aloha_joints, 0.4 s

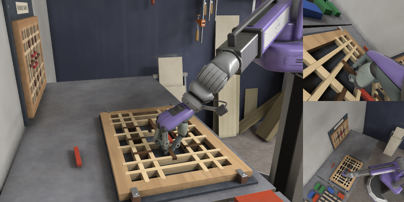R joints -53 72 111 -34 -42 46, 502 496 822, 9 -6 -99, 91 41 5, 5, tips 14 38 120, 23 59 122, 0 57 123, -8 29 64, -17 31 56. Torso joints 700. Base. Camera 519 1143 1202, 5 -94 -34, -100 -5 0
[-0.922, 1.257, 0.111, -0.587, -0.739, 0.805, 0.06, 0.014, 0.038, 0.120, 0.023, 0.059, 0.122, 0.000, 0.057, 0.123, -0.008, 0.029, 0.064, -0.017, 0.031, 0.056, 0.700, 0.000, 0.000, 0.000]

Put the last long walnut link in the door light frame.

[-0.942, 1.261, 0.120, -0.634, -0.799, 0.818, 0.00, 0.019, 0.068, 0.104, 0.021, 0.044, 0.117, 0.005, 0.042, 0.115, -0.008, 0.029, 0.064, -0.017, 0.031, 0.057, 0.699, 0.000, 0.000, 0.000]
